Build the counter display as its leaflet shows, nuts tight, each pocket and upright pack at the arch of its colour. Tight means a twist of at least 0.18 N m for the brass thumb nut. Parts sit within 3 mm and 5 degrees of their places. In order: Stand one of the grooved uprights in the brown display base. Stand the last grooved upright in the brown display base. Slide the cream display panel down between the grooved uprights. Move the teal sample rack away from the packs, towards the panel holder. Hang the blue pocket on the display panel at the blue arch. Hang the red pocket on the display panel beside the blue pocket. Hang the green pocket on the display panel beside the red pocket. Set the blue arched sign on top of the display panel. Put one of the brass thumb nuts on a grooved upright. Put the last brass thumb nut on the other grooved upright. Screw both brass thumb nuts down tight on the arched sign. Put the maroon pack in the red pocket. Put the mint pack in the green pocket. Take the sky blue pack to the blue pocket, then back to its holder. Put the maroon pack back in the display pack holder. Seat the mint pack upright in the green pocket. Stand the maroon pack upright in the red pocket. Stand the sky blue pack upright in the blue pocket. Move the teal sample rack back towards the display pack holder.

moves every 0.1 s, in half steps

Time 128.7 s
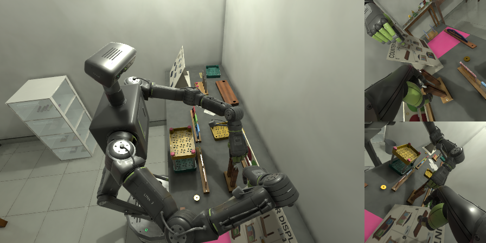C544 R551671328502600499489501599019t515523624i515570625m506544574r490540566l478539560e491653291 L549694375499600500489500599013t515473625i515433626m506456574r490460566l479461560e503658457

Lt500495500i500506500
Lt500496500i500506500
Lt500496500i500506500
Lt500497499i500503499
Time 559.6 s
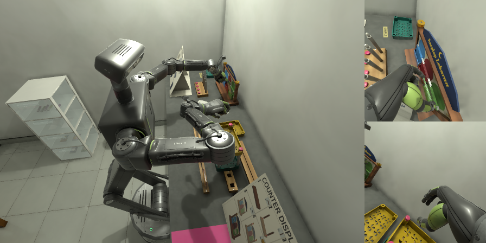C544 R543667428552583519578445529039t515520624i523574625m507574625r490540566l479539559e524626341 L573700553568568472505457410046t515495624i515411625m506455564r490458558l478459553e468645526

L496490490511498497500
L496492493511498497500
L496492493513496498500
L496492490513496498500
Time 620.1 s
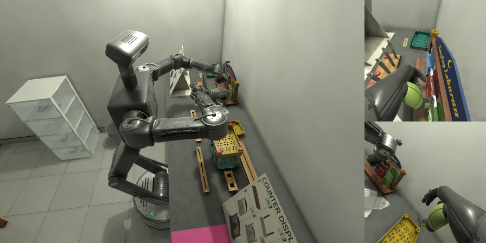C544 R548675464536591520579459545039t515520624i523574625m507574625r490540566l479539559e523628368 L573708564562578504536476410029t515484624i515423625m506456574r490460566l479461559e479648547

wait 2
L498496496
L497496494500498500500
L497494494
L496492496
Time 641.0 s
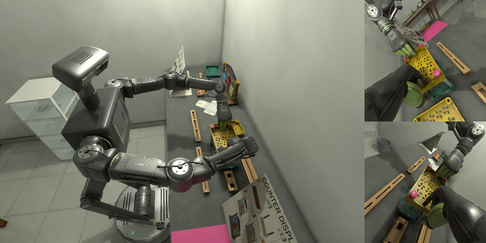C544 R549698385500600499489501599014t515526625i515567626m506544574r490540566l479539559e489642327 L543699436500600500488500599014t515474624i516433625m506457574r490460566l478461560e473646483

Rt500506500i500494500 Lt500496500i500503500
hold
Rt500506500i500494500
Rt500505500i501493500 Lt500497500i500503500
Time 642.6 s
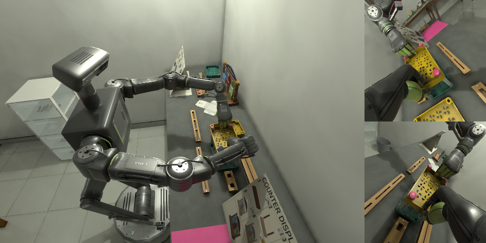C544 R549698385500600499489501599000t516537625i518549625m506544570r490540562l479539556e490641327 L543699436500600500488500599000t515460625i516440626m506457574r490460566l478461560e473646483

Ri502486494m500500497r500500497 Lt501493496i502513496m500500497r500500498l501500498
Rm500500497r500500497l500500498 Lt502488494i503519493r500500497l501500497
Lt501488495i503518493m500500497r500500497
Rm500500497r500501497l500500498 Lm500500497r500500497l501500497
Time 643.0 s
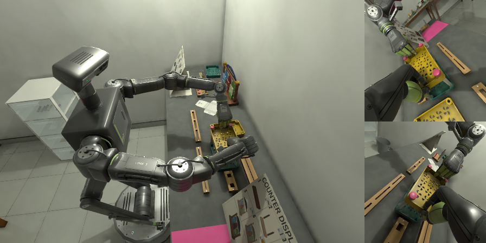C544 R549698385500600500489500599000t515537625i517549625m506544566r490540559l479540553e490641327 L543699436500600500488500599000t516457622i516444625m506456572r490460563l479461557e473646483

Lt501490496m500500497r500500497
Lm500500497l501500498
Rm500501498r499501499l500501499 Lm500500497r500500497l500500498
R497494497 L497496503m500500497l500500498
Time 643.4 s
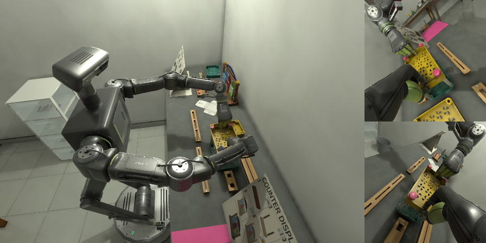C544 R549698385500600499489500599000t515537625i517549625m506544563r490541557l479540552e490641327 L543699436500600500488500599000t516457622i516444625m506456568r490460560l479461554e473646483

R497492497 L496492502
R497486497r500502499l500501499 L496486502m500500497r500499498l500499498
R497480497 L496480502
R497478497 L497478503
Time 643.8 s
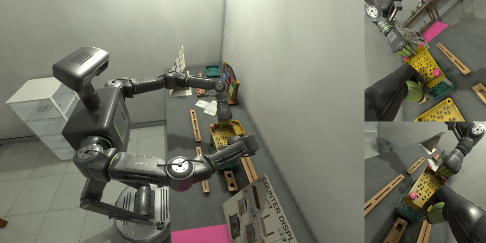C544 R549696385500600499489500599000t515537625i517549625m506545562r490543556l478542551e490640327 L543697436500600500488500599000t516457622i516444625m507456565r490459558l479460552e473646484

R496482496 L497482503m500499498r500499498l500499499
R496488496 L497488503
hold
Lr499499499l500499499
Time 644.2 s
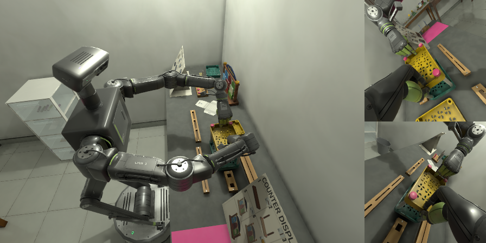C544 R549695385499600500489500599000t515537625i517550625m506545562r490543556l478542550e490639327 L543696436500600500488500599000t516457622i516444625m507455563r490459556l478459551e473645484

hold
hold
R498488496500500497500 L497488503500498500500
R498478493 L497478503
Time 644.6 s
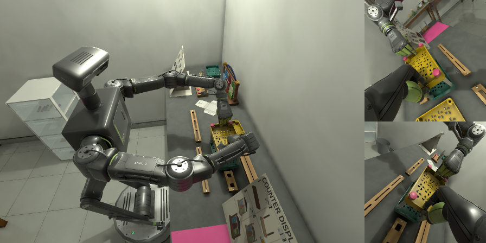C544 R549694385500600500489500599000t515538625i517550625m506545562r490543556l478542550e490639326 L543694436499600500488500599000t516457622i516444625m507455563r490458556l478458551e473645484

R498466493t502520492i502487495 L497466503
R497458494 L496458504501498499500
R496448496 L496450504
R496442496i503484494 L494444503
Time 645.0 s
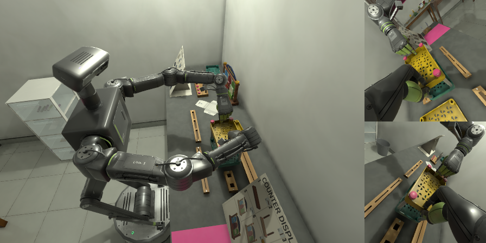C544 R549685385501600500489500599000t515539624i517552626m506545562r490543556l478542550e489635325 L543686436500600500487500599000t516457622i516444625m507455563r490458556l478458551e473641485

R490442496 L489442503
R480442498e495468487 L480444503e496470513
R467446497e491464475 L469446504
R459450494500502500500e489472465 L459450502
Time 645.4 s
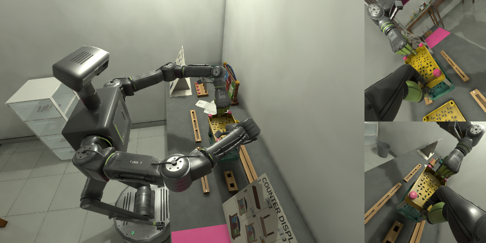C544 R545674385501600500489500599000t515539624i517551626m506545562r490543556l478542550e488628321 L539675436500600500487500599000t516457622i516444625m507455563r490458556l478458551e471635489

R448458494 L449458504
R440462496 L444462504
R435474496 L436476503501502501500
R432482496 L432484505
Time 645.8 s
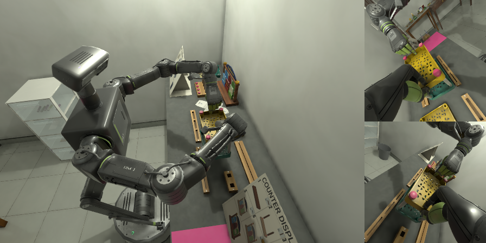C544 R532668385501600500489500599000t515539624i517552626m506545562r490543556l478542550e484624311 L526669435500600500488500599000t516457622i516444625m507455563r490458556l478458551e465633497

R428490495e479484458 L429490505
R425494495499502501500 L427496505
R422496495 L424498505e461500541
R422498495 L424498505e461498538
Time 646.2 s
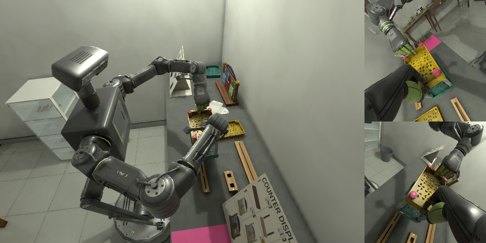C544 R516667385501600500490500600000t515540624i517552626m506545562r490543556l478542550e479621301 L511668436500600500488500599000t516456622i516443625m507455563r490458556l478458551e457634507

R422496495 L424498505e461500535
R423498493 L424500505e461502532
R426500493500502500500 L427500505500502500500e460498531
R428504495 L429502505r500499500
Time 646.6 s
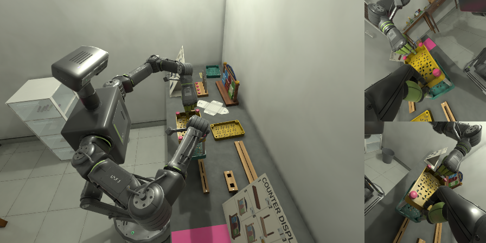C544 R500667385501600500491500600000t515540624i516553626m506545562r490543556l478542550e474620294 L495668436501600500489500599000t516456622i516443626m507455563r490458556l478458551e448634514

R436510495 L438512504
R448518494 L449520504
R463530495 L463530504i503518493
R474540495 L476540505
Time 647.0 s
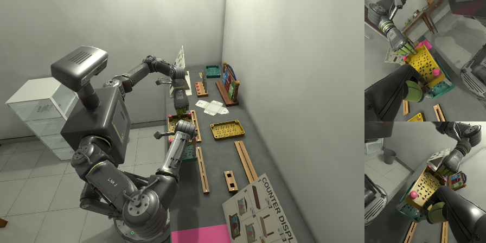C544 R490673385501600500491500600000t515541624i516553626m506545562r490543556l478542550e471621290 L485674436500600500490500599000t516456622i516443626m507455563r490457556l478458551e442635518

R486546495 L487546505
R494548494e501514499 L494548503
R497550494 L497550503t500492497
R497550494 L497550503
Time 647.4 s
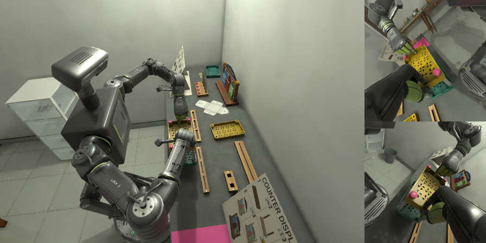C544 R489684385500600500491500600000t515541624i516553626m506545562r490543556l478542550e472625290 L485685436500600500490500599000t515456622i516443626m507455563r490457556l478458551e440640519

R498548496 L499548504t501492497
R498546496 L499546504e497512500
R498540496 L499540504e497510500
R497532494 L497532503e499510499
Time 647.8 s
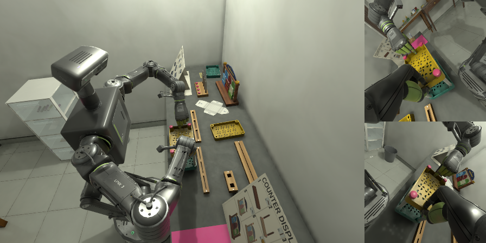C544 R489694385500600500491500600000t515541624i516553626m506545562r490543556l478542550e473629291 L484695436500600500490500599000t516456622i516443626m507455563r490457556l478458551e440643519

R497524494 L497522503e499510499
R498516496 L499516504e500504500
R498512496t503516494i503481493 L499512504
R497508494 L499508504
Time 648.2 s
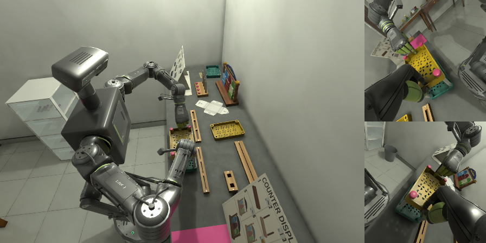C544 R489697385501600500491500600000t516541624i518553626m506545562r490543556l478542550e473632291 L484698436500600500490500599000t516456622i516443626m507455563r490457556l478458551e440644519

R498504496 L500504503
R498504496
hold
L499502504
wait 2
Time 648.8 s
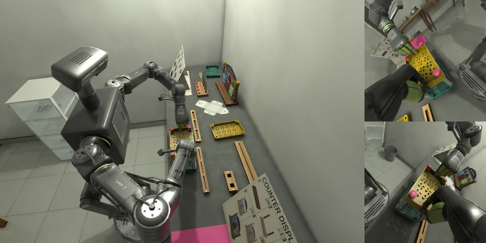C544 R489698385501600500491500600000t517540624i519553626m506545562r490543556l478542550e473632291 L485699435500600500490500599000t516456622i516443626m507455563r490457556l478458551e440645519

Rt501508497i500490497 Lt500496499i501509497
Rt499500500i500501500 Lt501500500i500501500
Rt500498500i500502500 Lt500502500i500498500
Rt500496500i500503500 Lt500504500i500496500
Rt500489500i499510499m500499503r500499502l500499501 Lt499512501i499492499m500500502r500501502l500501501
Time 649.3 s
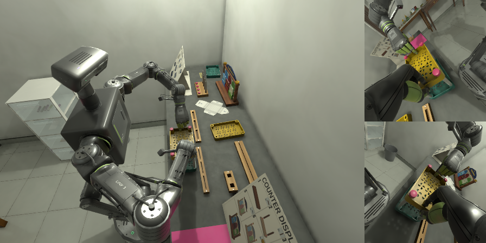C544 R489698384501600500491500600000t516539624i519557627m506545562r490543556l478542550e473632291 L485699436500600500489500599000t516458622i516440626m507455563r490457556l478458551e440645519

R499498499t499489500i497515499m500499507r500497503l501498505 L497500500t500513502i499492499m500499504r500503503l501502505
Ri497511498m500498507r500498506l500499504 Lt500511501m500500505r500502506l500501504
Ri498504499m500499507r500499504l501498504 Lt500506501i500498500m500503506r500501504l501502504
Ri499498500m500500505l500499504 Lt500503500i500501500m500503505l500501504
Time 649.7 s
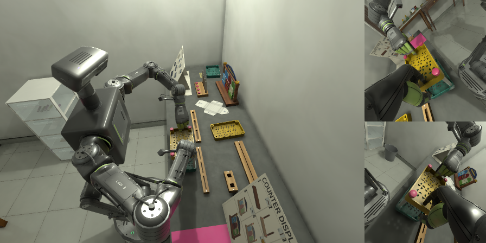C544 R490698384501600500491500600012t516528624i516569625m506543570r490541561l478540555e473632291 L484699436500600500489500599012t515471624i515432625m507456568r490460561l478460555e439645519

Rm500500502r500500502l501499504 Lm500501505r500500502l501501504
R497496500m500501502r500500502l500501503 L499494499t500501500r500500502
R497492500m500501502r500500502l501500502 L499490499r500500502
R497482500r500500502 L497482500m499499502r500500502l500500501
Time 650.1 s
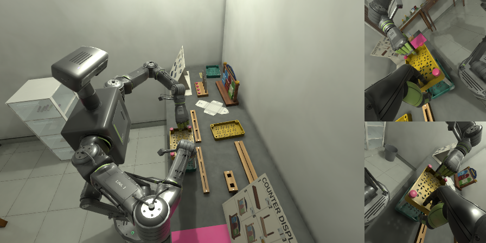C544 R490698384501600500491500600012t515528624i516567626m506543573r490541563l478539559e473632291 L485698436500600500489500599012t515472624i515433625m507457573r490460563l479461559e440644519

R499470499r500500502 L497470500r500500502
R500456497t499492501i499508500r500500502 L499456501t500509500i500493500r500500502
R501446496e493472493 L500446503
R505440491t500488500i500511500 L503442508t500512500i500489500
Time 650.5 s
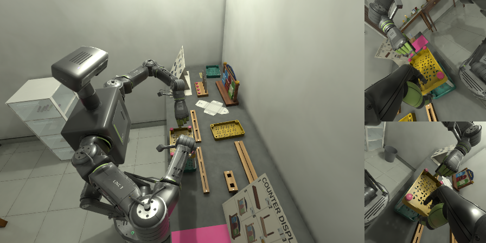C544 R490689384501600500491500600020t515523625i515572626m506544574r490541565l479539559e472628290 L485690437500600500489500599021t515478624i515428625m506456574r490460565l478461559e439642520

R511438486t500487500i500512500 L509438514t500513500i500487500
R515442481 L512440520
R516446480 L512444522
R517454483 L512454520t500502500
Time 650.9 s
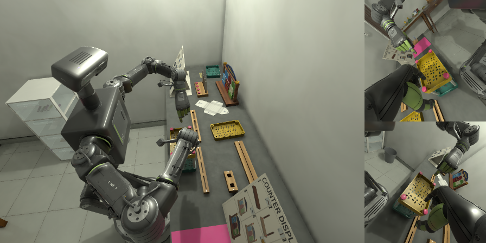C544 R493676380501600500491500600038t515510625i515584626m506544574r490541566l479539559e469624287 L487677441500600500489500599039t515490624i515416625m506456574r490460566l478461559e439638520

R511468486 L509468514
R505482491 L502482507
L499492501
hold
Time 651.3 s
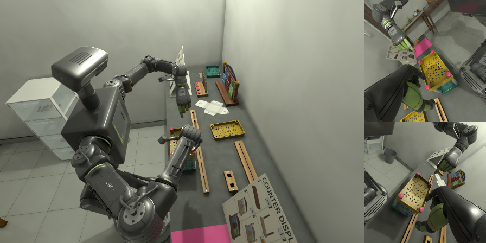C544 R495672378501600500491500600039t515509625i515584626m506544574r490541566l479539559e469623287 L489673443500600500489500599040t515491624i515416625m506456574r490460566l478461559e439636520

hold
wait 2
L499500499
hold
hold
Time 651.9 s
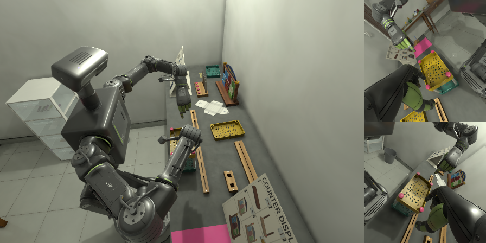C544 R495672378500600500491500600039t515509625i515584626m506544574r490541566l479539559e469623287 L489673443500600500489500599040t515491624i515416625m506456574r490460566l478461559e439636520

hold
hold
hold
hold
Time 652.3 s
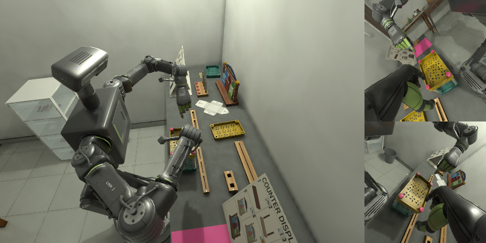C544 R495672378500600500491500600039t515509625i515584626m506544574r490541566l479539559e469623287 L489673443500600500489500599040t515491624i515416625m506456574r490460566l478461559e439636520

hold
hold
hold
hold
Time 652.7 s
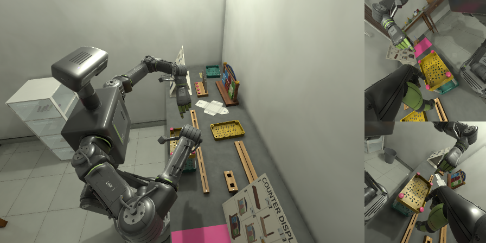C544 R495672378500600500491500600039t515509625i515584626m506544574r490541566l479539559e469623287 L489673443500600500489500599040t515491624i515416625m506456574r490460566l478461559e439636520

done
